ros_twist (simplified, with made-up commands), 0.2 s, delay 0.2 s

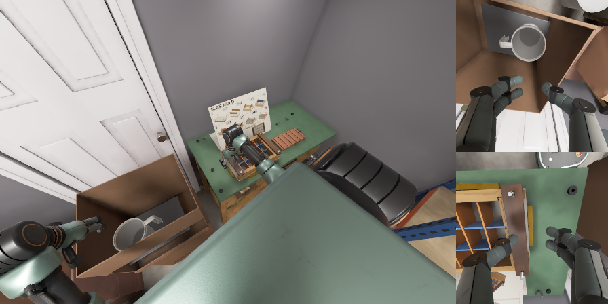R 456 -349 967, 2 2 -100, 13 99 2, 43, tips 0 -31 145, 12 30 146, -12 29 146. L 457 241 1142, 34 1 -94, -2 100 0, 28, tips 0 23 145, 12 -22 146, -12 -22 146. Base. Camera 111 -49 1685, 46 -38 -80, -63 -77 0

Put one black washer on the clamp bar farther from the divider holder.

right_twist: {linear: {x: -0.068, y: 0.136, z: -0.012}, angular: {x: 0.00, y: 0.00, z: 0.00}}
right_gripper: {position: 0.045}
right_thumb: {thumb_x: 0.000, thumb_y: 0.000, thumb_z: 0.000}
right_index: {index_x: 0.000, index_y: 0.000, index_z: 0.000}
right_middle: {middle_x: 0.000, middle_y: 0.000, middle_z: 0.000}
left_twist: {linear: {x: -0.001, y: 0.002, z: 0.000}, angular: {x: 0.00, y: 0.00, z: 0.00}}
left_gripper: {position: 0.028}
left_thumb: {thumb_x: 0.000, thumb_y: 0.000, thumb_z: 0.000}
left_index: {index_x: 0.000, index_y: 0.000, index_z: 0.000}
left_middle: {middle_x: 0.000, middle_y: 0.000, middle_z: 0.000}
cmd_vel: {linear: {x: 0.000, y: 0.000}, angular: {z: 0.00}}
